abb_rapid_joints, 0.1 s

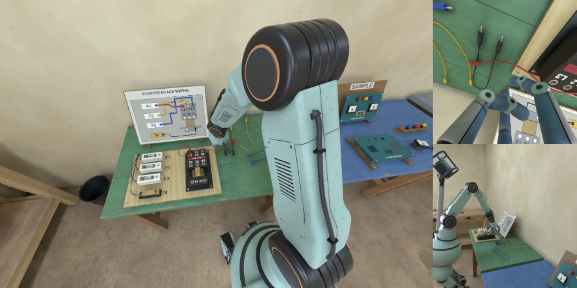R joints -6 24 119 -44 14 -21, 485 13 100, 33 -13 -94, 37 93 0, 26, tips 0 28 103, 14 9 147, -15 8 147. Torso joints 277. Base. Head -20 53. Camera 42 185 718, 56 -20 -80, -34 -94 0
MoveAbsJ [-6.1,24.2,119.1,-44.2,14.5,-20.8], vmax, fine, tool0;
g_MoveTo 25.6;
Set_thumb [0.0,28.2,102.6];
Set_index [14.5,8.8,146.8];
Set_middle [-15.1,8.5,146.9];
Set_torso [276.5];
Set_base [0.0,0.0,0.0];
Set_head [-19.8,53.1];

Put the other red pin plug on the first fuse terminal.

MoveAbsJ [-6.7,26.4,117.0,-51.8,19.2,-20.7], vmax, fine, tool0;
Set_thumb [0.0,28.1,102.2];
Set_index [14.6,8.9,146.9];
Set_middle [-15.0,8.5,146.9];
Set_base [0.1,0.0,0.0];
